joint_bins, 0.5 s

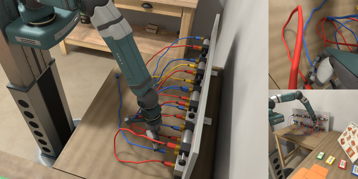R joints 22 72 76 14 -132, 638 -268 65, 42 -64 -64, -9 67 -74, 0, tips 17 36 106, 19 52 108, 7 45 61. Torso joints 862. Base. Camera 694 -741 874, -21 67 -71, 95 30 0

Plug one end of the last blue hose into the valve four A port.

127 132 121 132 128 0 128 129 128 128 128 128 128 128 129 128 128 128 128
